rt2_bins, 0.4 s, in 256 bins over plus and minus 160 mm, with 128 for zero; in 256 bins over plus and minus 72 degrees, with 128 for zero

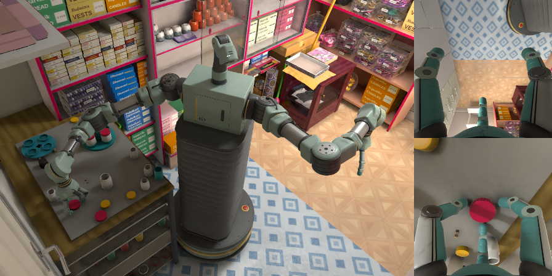R 558 -470 28, 1 0 -100, 76 -65 0, 65, tips 0 -40 146, 35 20 147, -35 20 147. L 49 607 244, 0 0 -100, 0 -100 0, 142, tips 0 82 147, 71 -41 147, -71 -41 147. Base. Camera 1146 337 1270, -67 -23 -70, -35 94 3

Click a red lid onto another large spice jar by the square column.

0 128 128 128 128 128 128 176 128 135 128 122 125 128 135 124 128 128 128 128 128 128 128 0 128 128 128 128 128 128 128 128 128 128 128 128
